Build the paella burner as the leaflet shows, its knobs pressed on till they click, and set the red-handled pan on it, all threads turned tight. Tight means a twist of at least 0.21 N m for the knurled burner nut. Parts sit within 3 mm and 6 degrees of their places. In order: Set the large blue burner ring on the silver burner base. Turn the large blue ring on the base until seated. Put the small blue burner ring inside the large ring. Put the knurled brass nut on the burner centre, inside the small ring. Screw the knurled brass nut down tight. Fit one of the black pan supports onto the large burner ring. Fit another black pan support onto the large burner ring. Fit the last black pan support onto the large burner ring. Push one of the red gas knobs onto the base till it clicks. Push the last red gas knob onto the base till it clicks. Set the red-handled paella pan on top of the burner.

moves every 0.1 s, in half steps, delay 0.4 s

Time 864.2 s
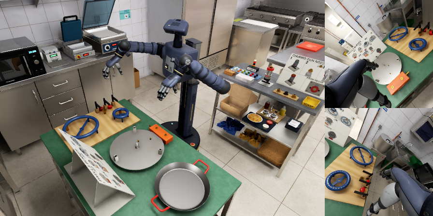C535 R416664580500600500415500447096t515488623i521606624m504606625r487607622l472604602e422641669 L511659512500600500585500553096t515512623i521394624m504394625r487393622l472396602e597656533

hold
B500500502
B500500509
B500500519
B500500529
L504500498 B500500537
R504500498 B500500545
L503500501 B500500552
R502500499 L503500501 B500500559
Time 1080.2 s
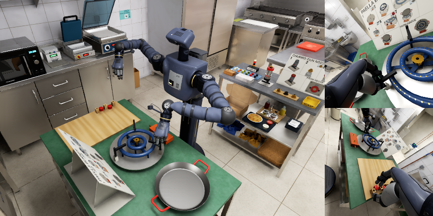C535 R424677601500600500499500400026t515526624i523567625m506567626r490540566l478539559e454646695 L499709460497600500532501595005t514465625i524444625m506445625r490457556l478458551e586659462

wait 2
L500502500t500487496i499505498m499507496
Lt500495499i500502500m500503499
Lt500501500i500499500m500499500
Lt500502500i500498500m500498500
Lt500503500i500497500m500497500
Lt500504500i500496500m500496500
Lt500508499i500492500m500491500r500502504l500502503
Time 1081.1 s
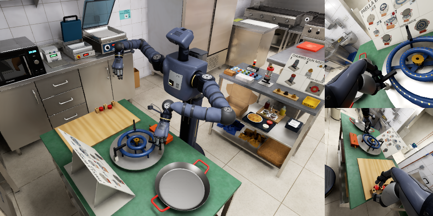C535 R424677602500600500499500400026t515526624i523567625m506567626r490540566l478539559e454646695 L499709460497600500532501595006t515465625i524444625m506444625r490457556l478458551e586659462

Lt500506499i500493500m500492500r500501504
Li500494500r500502507l501502506
Lr500500504l501500504
Rt500497500i501503500m500503500 L500498500r500500503l501500502
R495510494500494500500t500490500i501510500m500510500 L503478500500502500500m500499500r500500502l500500502
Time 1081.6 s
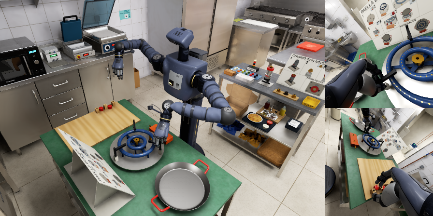C535 R424677601500600500499500400026t515526624i523567625m506567626r490540566l478539559e454646695 L499709460497600500532501595017t515470625i524439625m506439625r490457556l478458551e586659462

R488524486500488500500i500509500 L507452500500504500500r500500502
R477540477500480500500 L528436495500520500500
R469552468500472500500 L555432492501540498500r500500502l500500501
R466560461500466500500 L576440490498552499500r500501501
R467566457499464502500 L584454488498558499500r500501501l501500501
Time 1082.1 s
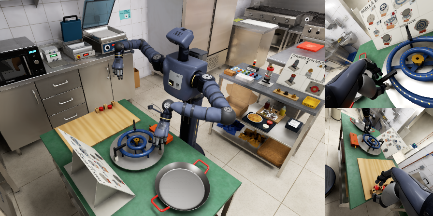C535 R424678601500600500500500400032t515523624i524571626m506571626r490540566l478539559e453646695 L499707460497600500533501594026t514474624i524433625m506433625r490459563l479460557e587658462

R462570456499462502500 L586464490500560500500
R460572457500462500500 L584466488500560500500
R460572457502462501500 L584466488500560500500
R461570455500462503500 L585466487500562500500
R464564460499466502500 L585466487498562499500
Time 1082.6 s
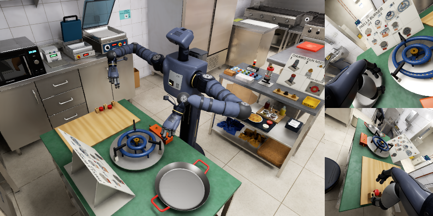C535 R415694591501600499530499405045t515517624i523576625m506577626r490540566l478539559e436655682 L516690458499600500569501572027t514474624i524433625m506432625r490460566l479460559e617655474

R469556464499470502500 L584468488500560497500e534510531
R477544474502476501500 L573470490501552498500e519510521
R484530481502484501500 L556478493501540498500e510506510
R490514490499492502500 L532488496501524498500e503500502
L513496499501510498500e500500500
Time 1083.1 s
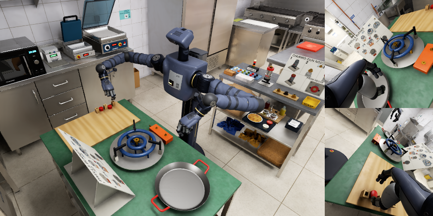C535 R404713579501600500561499421045t515517624i523576625m506577626r490540566l478539559e423667664 L539681455499600499597501524027t514474624i524433625m506432625r490460566l479460559e634657488

R499500502500500500500 Le500500497
hold
hold
hold
L501500498
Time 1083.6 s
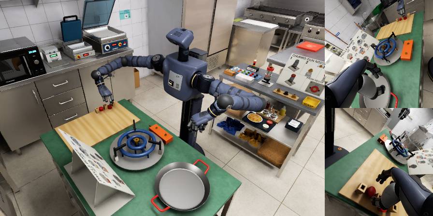C535 R401719576500600500569500428045t515517624i523576625m506577626r490540566l478539559e420670659 L549677454499600500600501499027t514474624i524433625m506432625r490460566l479460559e636657490

R501498498 L501502498
hold
hold
hold
R499514502
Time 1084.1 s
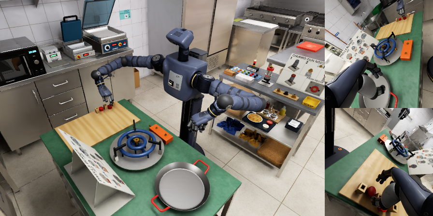C535 R401719576500600500569500428045t515517624i523576625m506577626r490540566l478539559e420670659 L549677454499600500600501499027t514474624i524433625m506432625r490460566l479460559e636657490

R499530502
R500538503e502502501
R500536503
R499532502 L500500500
R500526500
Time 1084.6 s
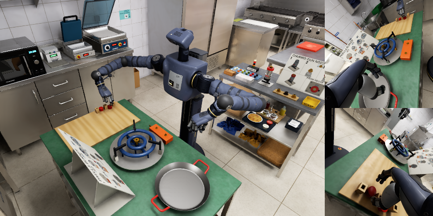C535 R401721576500600500569500427045t515517624i523576625m506577626r490540566l478539559e420671659 L550677454500600500600500499027t514474624i524433625m506432625r490460566l479460559e636657490

R500514500
hold
hold
Rt500505501i500496500m500495500
R500500500500498500500i500495500
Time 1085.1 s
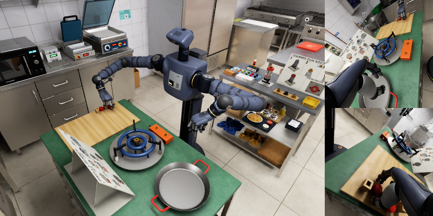C535 R401729576500600500569500428045t515517624i523576625m506577626r490540566l478539559e421672658 L549677454500600500600500499027t514474624i524433625m506432625r490460566l479460559e636657490

Rt500505500i500495500m500494500
Rt500506500i500495500m500494500
Rt500506500i500495500m500494500
Ri500495500m500494500
Rt500500499i500494500m500499500
Rt500507498i500497499m500497498
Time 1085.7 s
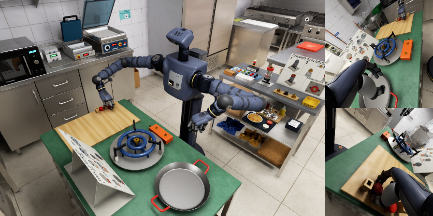C535 R401729576500600500570500428036t515521625i523572625m506572626r490540566l478539559e421673658 L549677454500600500600500499027t514474624i524433625m506432625r490460566l479460559e636657490

Rt501518495i499494498m500493497r500500498l501500498
Rt502526493i499492497m500489496r500500497
Rt502520495i499492498m500491497l501500497
Rr500500497
R500498500t502518495m499490496r500500497l500500498
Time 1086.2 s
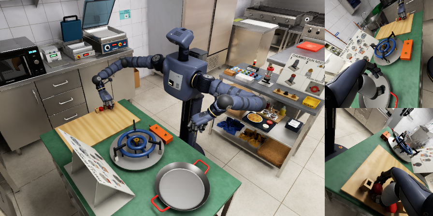C535 R401729576500600500570500428029t515523625i524566626m506568626r490540566l478539559e421673658 L549677454500600500600500499027t514474624i524433625m506432625r490460566l479460559e636657490

R500486500l500500498
R500470500t502519494i499491497r500500497l500500498
R500456500
R500450500t502520494i498490497m500490496r500501497l500501498
R502458501l500501498
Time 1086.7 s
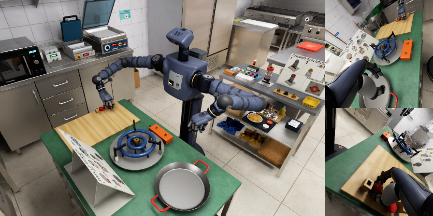C535 R401729576500600500570500428026t515526624i524567625m506568625r490540561l479540556e421673658 L549677454500600500600500499027t514474624i524433625m506432625r490460566l479460559e636657490

R500470500t502521494m500489496
R500484500r499501499l500501499
Rt501522493l500501499
Ri499489497r499501499
Rt501523493r500501499
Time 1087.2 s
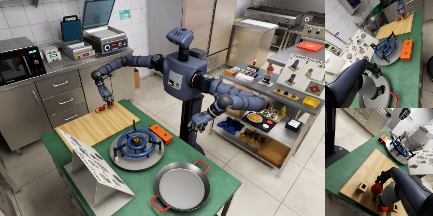C535 R401718576500600500570500428026t516526624i523567625m506567625r490541557l479541552e420670659 L550677454500600500600500499027t514474624i524433625m506432625r490460566l479460559e636657490

R504500498500502500500m500488496r500502499
R523498485500504500500t502524493i498488497
R545496468500508500500t503524492
R570494449499514502500t503525492m500487495
R591494437499518502500
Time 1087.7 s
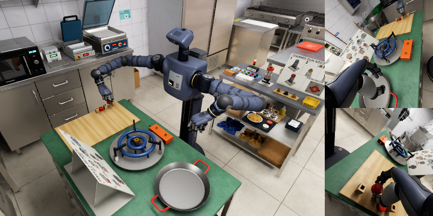C535 R401717576500600500569500428026t515526624i524567625m506567625r490542556l478542551e420670659 L549677454500600500600500499027t514474624i524433625m506432625r490460566l479460559e636657490

R599494433500518500500e493504483
R599494433498518499500e488502472
R597492432498518499500
R599492433498518499500
R600492431498520499500
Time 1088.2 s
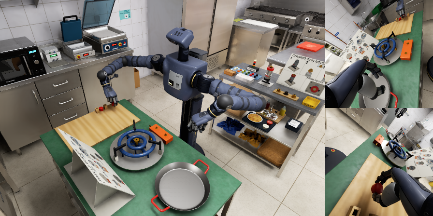C535 R418716564499600500561500420026t515526624i524567625m506567625r490543556l478542551e420671657 L550677454500600500600500499027t514474624i524433625m506432625r490460566l479460559e636657490

R600494431498520499500
R599492433498520499500
R599494433500518500500
R599492433500518500500
R599492433498520499500
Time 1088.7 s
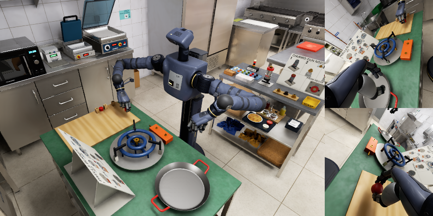C535 R442714547500600500548500412026t515526624i524567625m506567625r490543556l478542551e416673645 L549677454500600500600500499027t514474624i524433625m506432625r490460566l479460559e636657490

R599492433497520500500
R599494433499518502500e533512367
R596494433500518500500e542506371
R590500439498518499500e549506385
R562518458498512499500
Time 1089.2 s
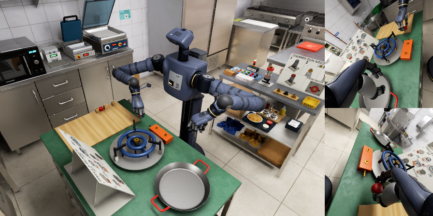C535 R469712529500600499532499405026t515526624i524567625m506567625r490543556l478542551e415679616 L549677454500600500600500499027t514474624i524433625m506432625r490460566l479460559e636657490

R531532480497506500500
R511526495
hold
hold
hold
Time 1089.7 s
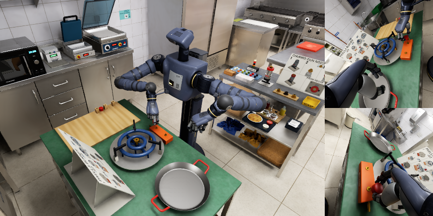C535 R494714512499600499516499401026t515526624i524567625m506567625r490543556l478542551e427684584 L550677453500600500600500499027t514474624i524433625m506432625r490460566l479460559e636657490

hold
R499504502501500498500
R498508503
R499512502
R502512501501500498500
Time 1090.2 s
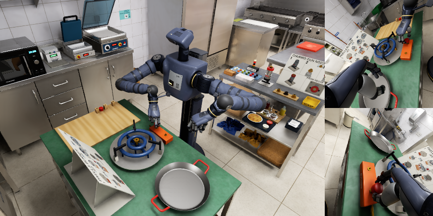C535 R494716512499600498516498401026t515526624i524567625m506567625r490543556l478542551e427685584 L550677453499600500600501499027t514474624i524433625m506432625r490460566l479460559e636657490

R502512501
R499510502
R499510502
R500510500
R500510500
